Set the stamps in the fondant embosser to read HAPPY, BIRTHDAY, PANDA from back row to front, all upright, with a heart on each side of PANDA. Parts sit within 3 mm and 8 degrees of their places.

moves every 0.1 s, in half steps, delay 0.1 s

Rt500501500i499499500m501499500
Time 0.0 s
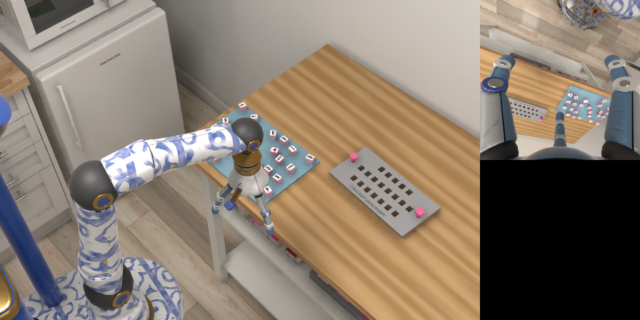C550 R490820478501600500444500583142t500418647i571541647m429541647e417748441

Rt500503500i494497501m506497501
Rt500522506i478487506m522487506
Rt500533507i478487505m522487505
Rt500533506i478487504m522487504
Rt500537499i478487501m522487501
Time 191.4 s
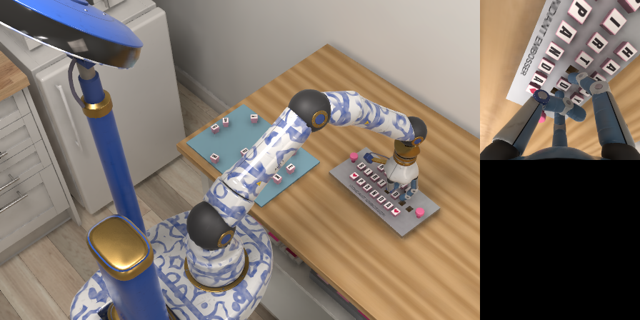C550 R589872524497600499576503565035t500529602i521512650m479511650e524766504

Ri501501499m499502499
Ri500500498m500501498
Ri499499498m501500498
Ri499499498m501499498
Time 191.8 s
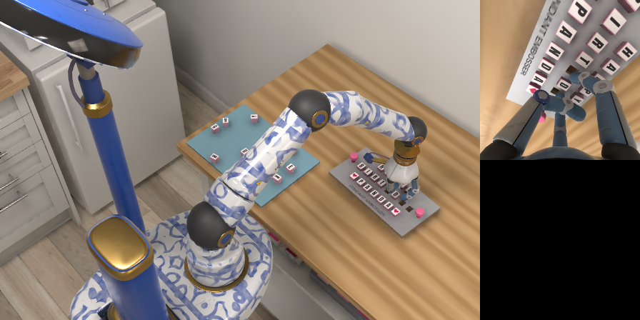C550 R589872524497600499576503565037t500529602i522513648m478513648e524766504

hold
R500496500
R500480500
R497464500
R490468501
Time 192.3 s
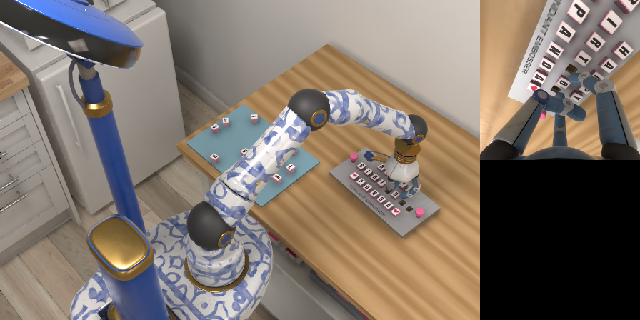C550 R589870524497600499576503565036t500529602i521512647m479512647e524766503

R481478506
R454486514500498500500
R423492525500496500500
R399496531500494500500
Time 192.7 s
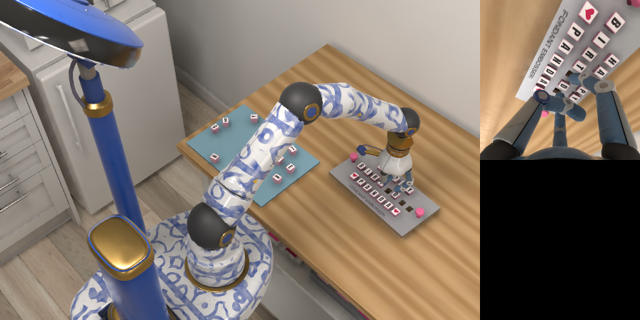C550 R582865526497600499576503565036t500529602i521512647m479512647e519760503

R383498534500494500500
R379498535500492500500
R379498535499492501500
R380500537499494501500
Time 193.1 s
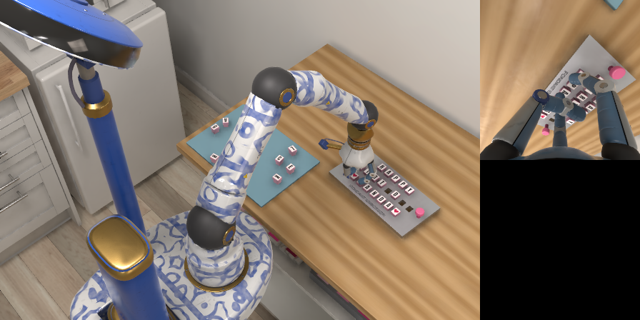C550 R557865533498600500572501569036t500529602i521512647m479512647e505750504

R379500538500494500500
R377500536500492500500e432476504
R377500536499492501500e433482503
R379500538499494501500e439484501
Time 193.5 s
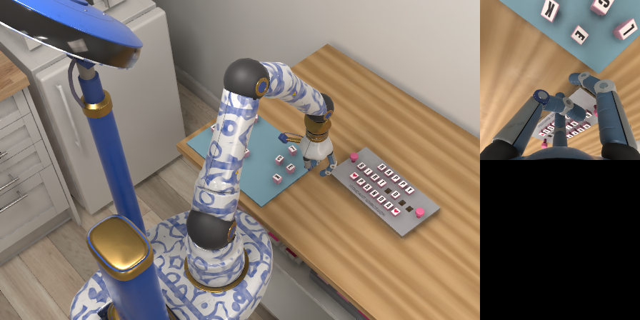C550 R530865541499600499568501573036t500529602i521512647m479512647e490743505

R380500537501494501500e441486499
R379500535501494501500
R379500535500492500500
R380498537500492500500
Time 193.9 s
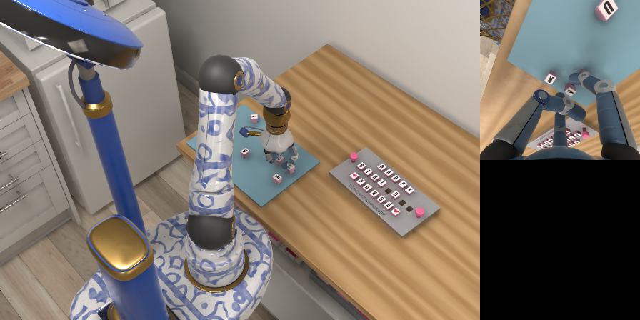C550 R504865549499600500565501576036t500529602i521512647m479512647e477740505

R380500537500494500500
R379502538500494500500
R382504535500494500500
R393506533501494501500
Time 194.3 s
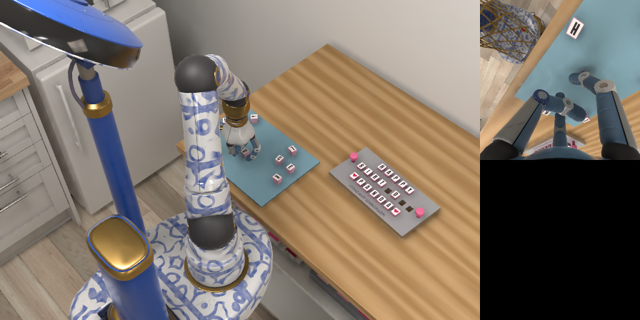C550 R478865557500600500561500579036t500529602i521512647m479512647e465740506

R411510526501494501500
R441512518
R468510509
R490504504501498501500
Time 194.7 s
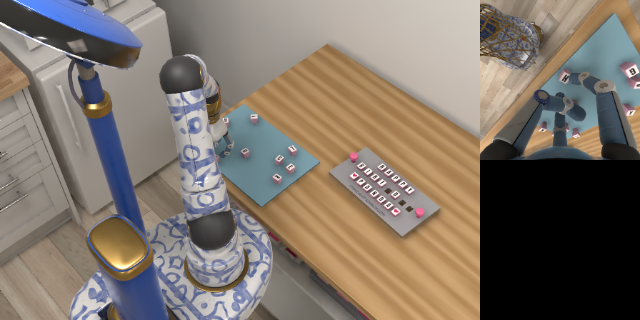C550 R461867562500600500559500581036t500529602i521512647m479512647e456743508

R499500501
R500500500
hold
hold
R500502500500502500500
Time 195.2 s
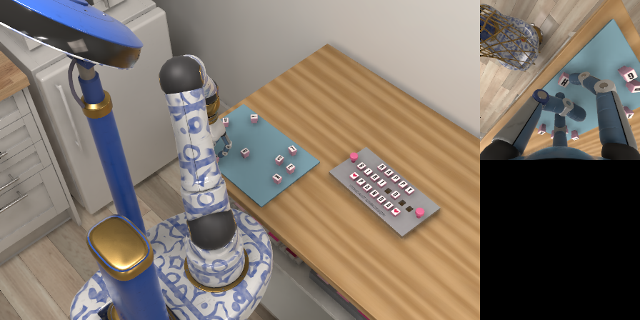C550 R461868562500600500558500582036t500529602i521512647m479512647e456743509

R501506501
R501510501
R500512500
R499512499
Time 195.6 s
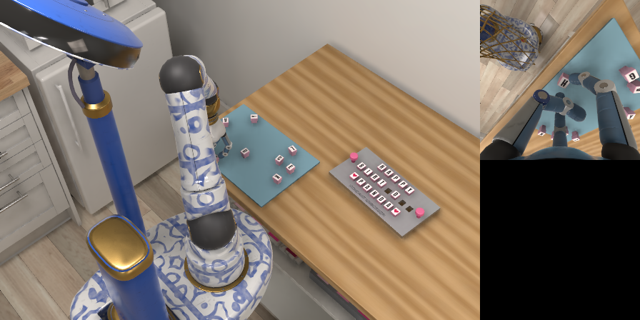C550 R461869563500600500559500581036t500529602i521512647m479512647e455744510

R500510500
R501510499
R501510499
hold
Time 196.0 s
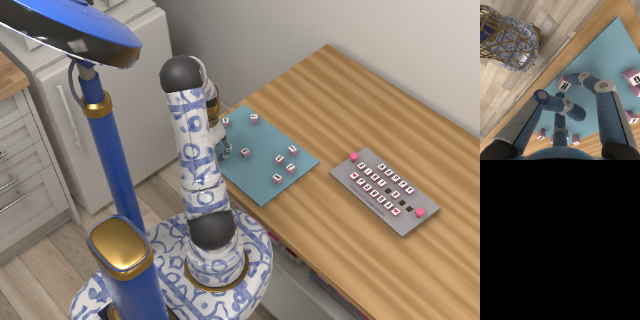C550 R461872562500600500559500581036t500529602i521512647m479512647e455745511

hold
hold
Ri497498500m503498500
Ri495497501m505497501
hold
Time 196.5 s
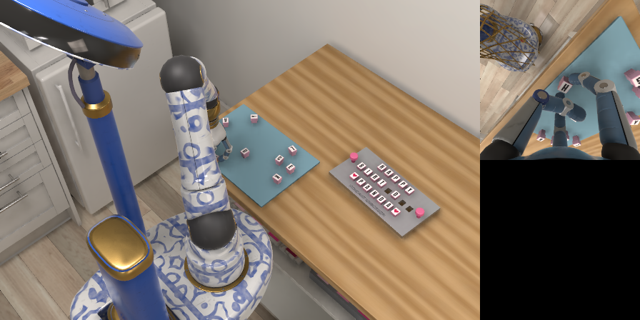C550 R461872562500600500559500581035t500529602i521512647m479512647e455745512

Ri495497501m505497501
Ri495497500m505497500
Ri495498500m505498500
Ri495499500m506499500
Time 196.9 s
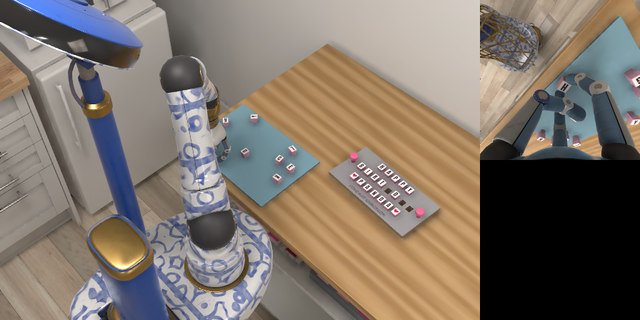C550 R461872562500600500559500581029t500529602i518509649m483509649e455745512

Ri494500500m506500500
Ri493501500m507501500
Ri492501499m509501499
hold
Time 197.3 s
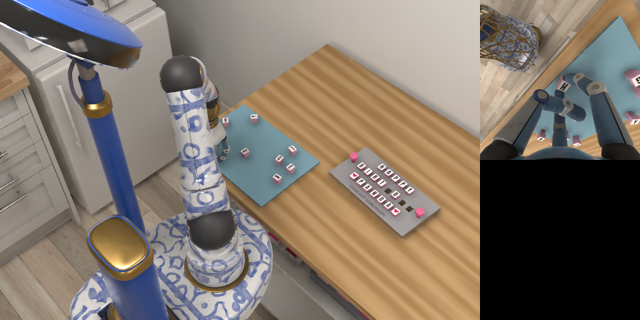C550 R461872562500600500559500581028t500529602i517509650m483509650e455745511

hold
R500474500
R501448501
R509450498500498500500
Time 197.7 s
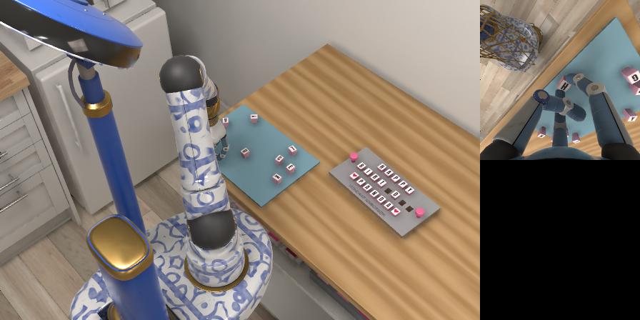C550 R461868563500600500559500581029t500529602i517510651m483510651e456744510

R519468494500494500500
R546482489499486499500
R575488479497478500500
R599492474497472500500
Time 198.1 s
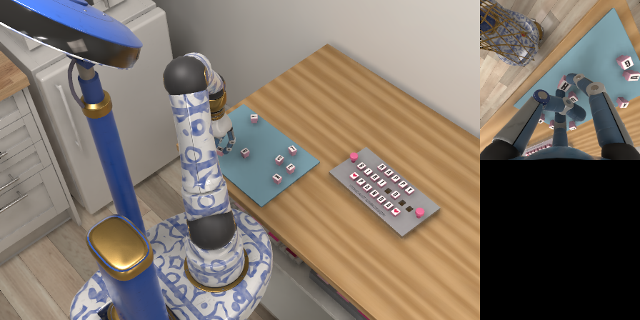C550 R468862561500600500552500585029t500529602i517510651m484510651e459740505

R615498470500468500500
R619500469500466500500
R620500466499464499500e550500496
R621500468499464499500
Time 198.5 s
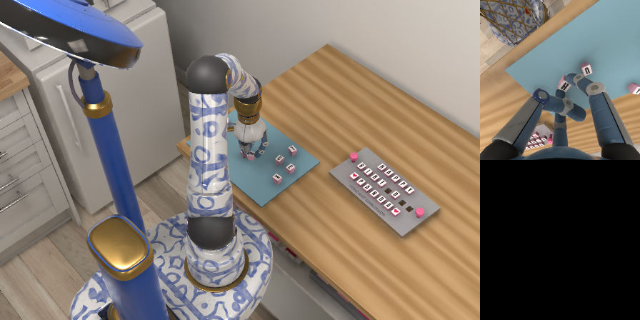C550 R492861554500600500530500595029t500529602i517510651m484510651e471738503

R620500469499464499500
R621500468499466499500
R620498469499466499500
R621500468499464499500
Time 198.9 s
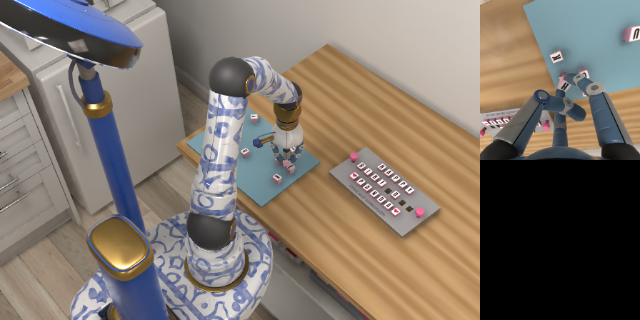C550 R518861548500600499505501600029t500529602i517510651m484510651e483739502

R621500468499464499500
R621500468499466499500
R621498468499464499500
R618500468499464499500
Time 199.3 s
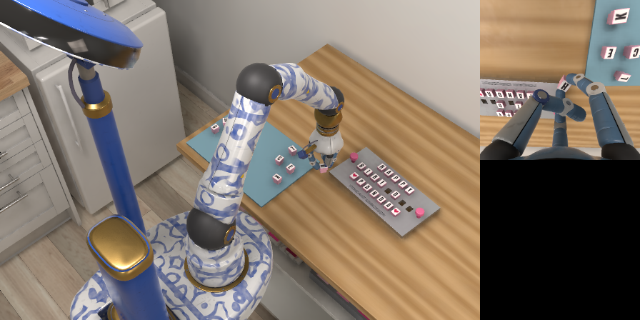C550 R544861541500600498478502598029t500529602i517510651m484510651e497743501

R618500468499464499500
R621502468499466499500
R617506469500466500500
R604512472501468499500
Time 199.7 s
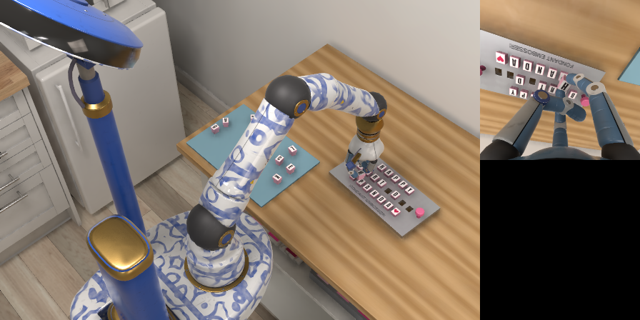C550 R570862534501600497454503589029t500529602i517510651m484510651e512751499

R589518477500474497500
R559520485500484497500
R530516492500492497500
R510508499
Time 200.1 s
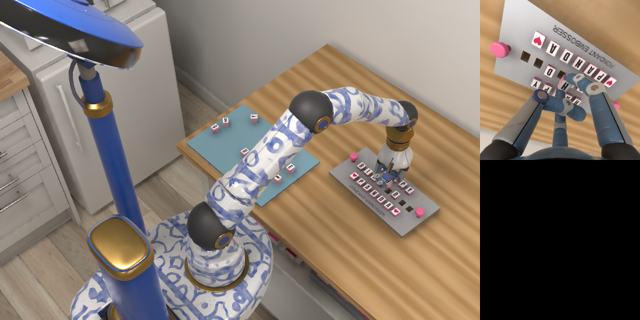C550 R587866529501600497440503580029t500529602i517510651m484510651e524760496

R501502501
hold
hold
R500502500
R500506500500500497500
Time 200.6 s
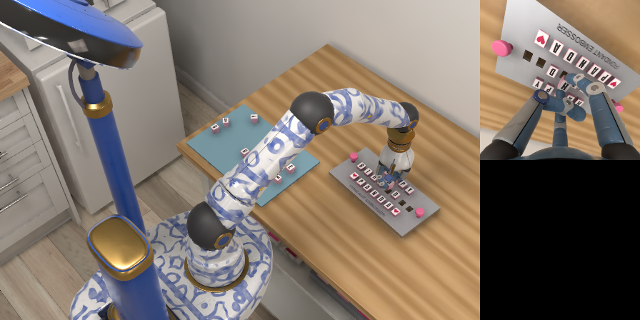C550 R587866529502600497439504579029t500529602i517510651m484510651e525761497

R500510500
R499510499
R500510500499502499500e498504510
R500510500e498504510
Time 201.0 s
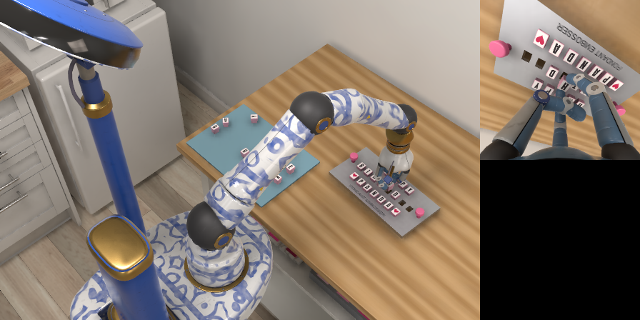C550 R587868529503600497439504579029t500529602i517510651m484510651e525761497

R500508500e500504506
R500506500
R500504500
R500506500
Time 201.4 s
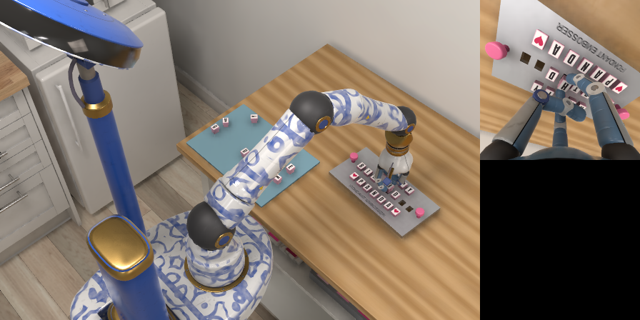C550 R588870529504600497440505580029t500529602i517510651m484510651e525762498

R500508500
R500510500
R500510500
hold
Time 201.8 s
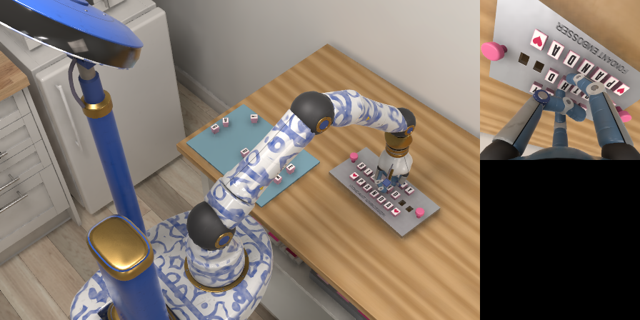C550 R587871529504600496440505580029t500529602i517510651m484510651e525763499

hold
hold
hold
Ri500500499m497502500
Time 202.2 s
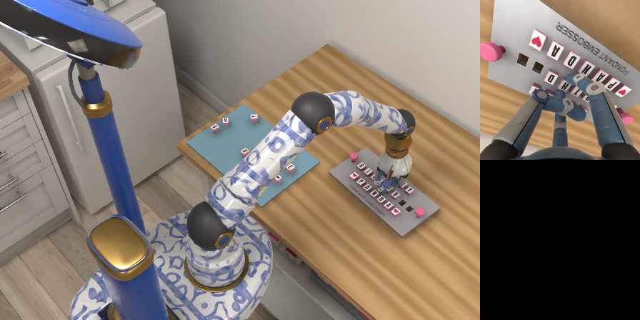C550 R587872529504600496440505580029t500529602i517510651m484510651e526764499

Rm495502499
Ri500500499m495503499
hold
Ri499500500m500500501
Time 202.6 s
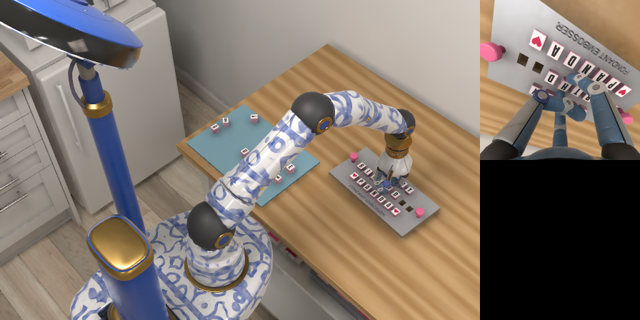C550 R587872529504600497440505580033t500529602i518511650m480512650e526764499

Ri499500501m502499501
Ri498500501
Ri497499501m502499500
hold
Ri497499499
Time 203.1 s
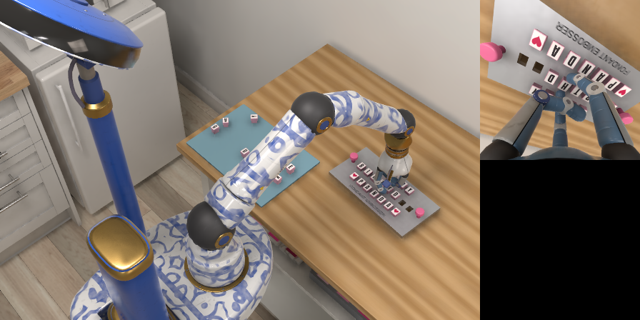C550 R587872529504600497440505580032t500529602i518510652m481512651e526764499

hold
Ri500502499
Ri502503499
R500498500i503503499
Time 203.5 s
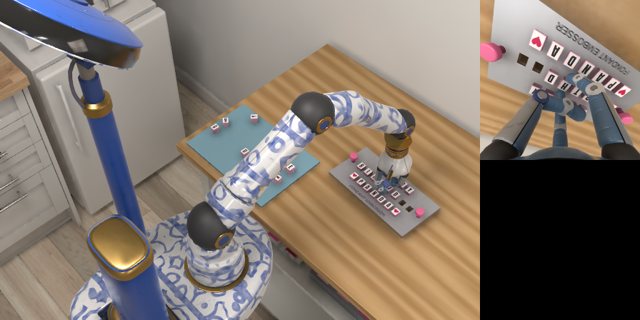C550 R587872529504600497440505580031t500529602i517510652m481512651e526763499

R500496500
Ri500500499
R500498500i500499498m498501499
Ri502500499m495502499
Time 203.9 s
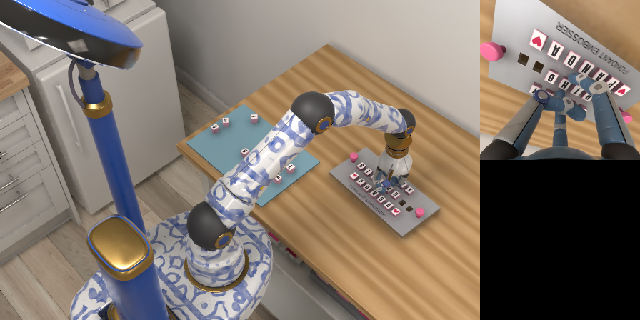C550 R587872529504600497440505580034t500529602i520513650m481512651e525763499

Ri504501499
Ri505502499m495502499
Ri504502499m495502499
Ri502501498m497502498
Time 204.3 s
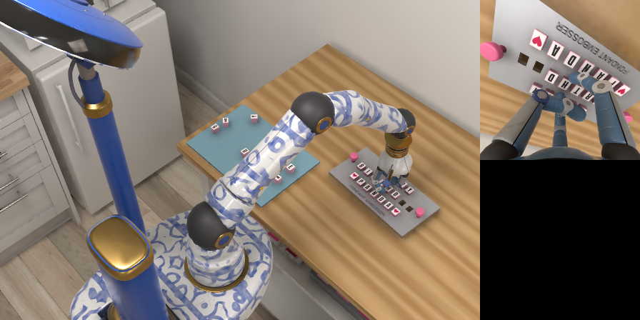C550 R587872529504600497440505580038t500529602i522513649m477514650e525763499

Ri500500498
Rm496502498
Rm501499498
Rm502498498
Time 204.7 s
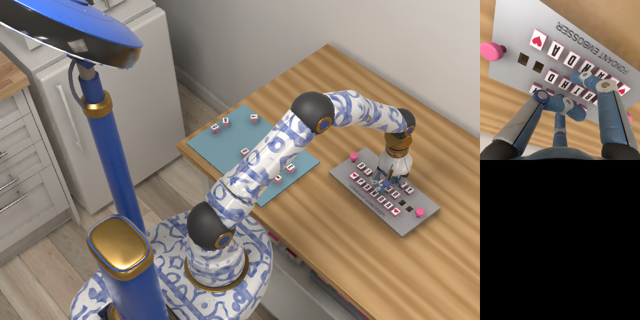C550 R587872529504600497440505580041t500529602i523513647m474515648e525763499

Rm503498499
hold
hold
hold
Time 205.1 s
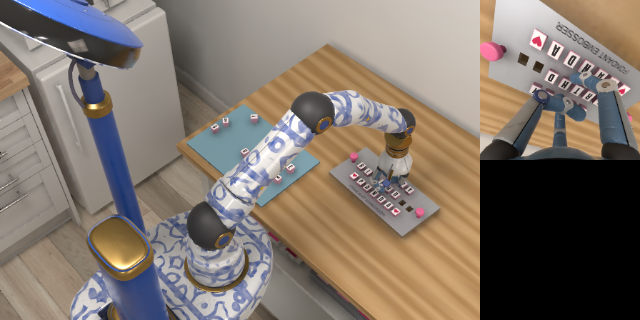C550 R587872529504600497440505580039t500529602i523513646m476513646e525763499

hold
R500480500
R499464501
R493468504
R484482512501502501500
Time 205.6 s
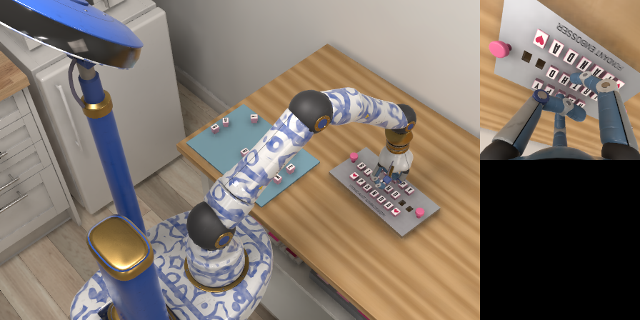C550 R587867529504600497440505580039t500529602i523513646m476513646e524761498

R460490530501508501500
R436494548500512500500
R417496566500516500500
R405498573501518501500
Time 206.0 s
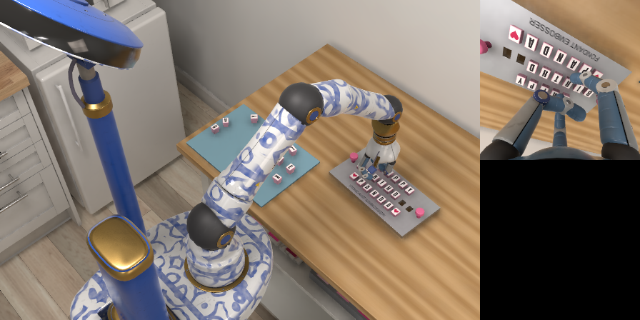C550 R577865537504600497445505584039t500529602i523513646m476513646e519758500

R400500575501520501500
R400498577501520501500
R402500576501518501500e444494539
R399500576501518501500
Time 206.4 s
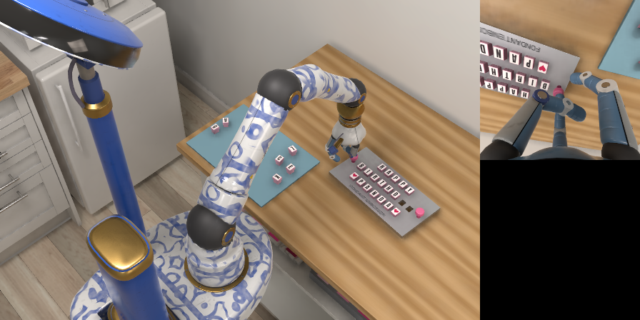C550 R556865554503600498458503591039t500529602i523513646m476513646e508754508

R399498576501520501500
R400498577501520501500
R400500577503518503500
R397500577503518503500
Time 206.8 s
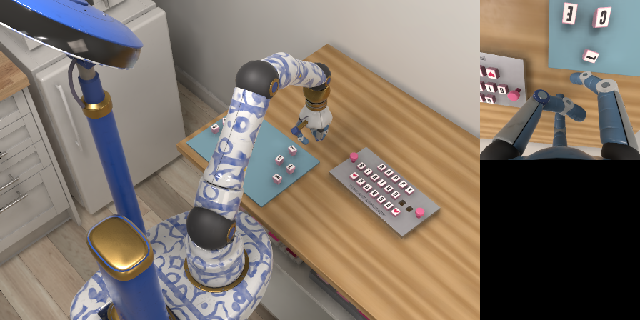C550 R534865570502600498472502596039t500529602i523513646m476513646e496754516

R397500577501520501500
R400500577501520501500
R402500576503518500500
R403504572503518500500e445528535
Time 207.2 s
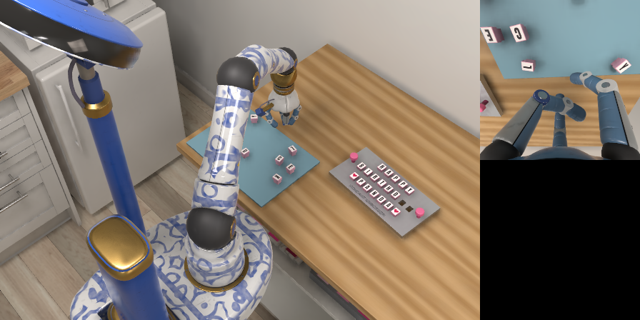C550 R512865587501600499486501599039t500529602i523513646m476513646e485758523

R411508568501518501500e451536535
R426512558501514501500e463536530
R451512538501508501500
R475508520503504500500
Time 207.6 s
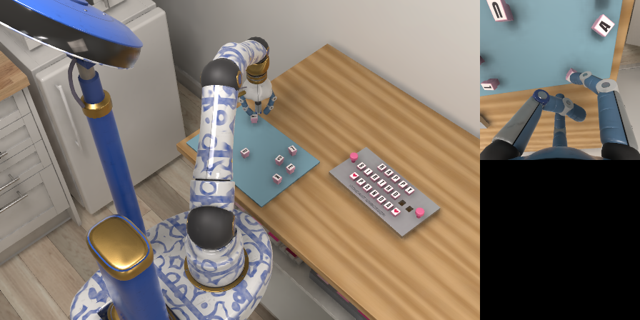C550 R494867600500600499497501600039t500529602i523513646m476513646e475765530

R493504507
hold
hold
hold
hold
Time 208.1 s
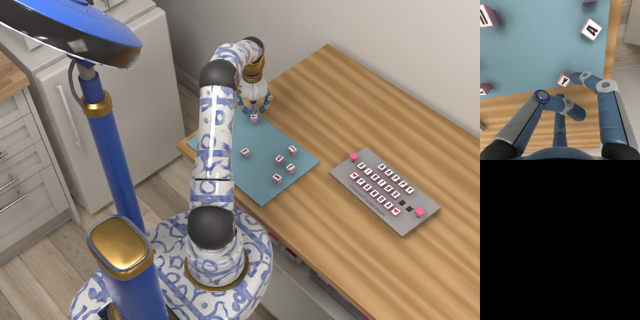C550 R492868602500600500499500600039t500529602i523513646m476513646e474767532

R500500500
R500504500
R501508499
R501510499
R500510500
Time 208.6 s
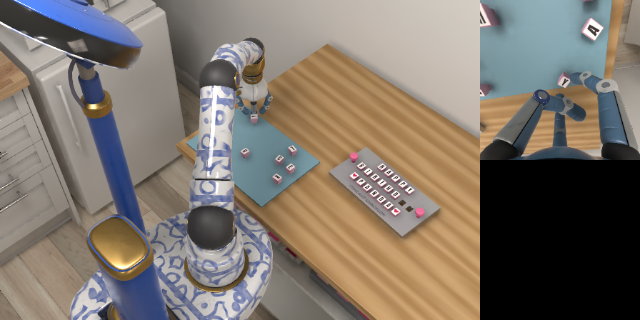C550 R492869602500600500499500600039t500529602i523513646m476513646e474767532

R500510500
R500512500
R499512499
R499510499
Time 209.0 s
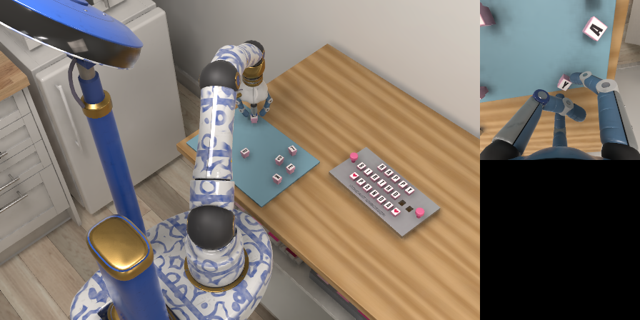C550 R492872602500600500499500600039t500529602i523513646m476513646e474769533

R500504500
hold
hold
Ri497498500m504498500
Ri495497501m505498501
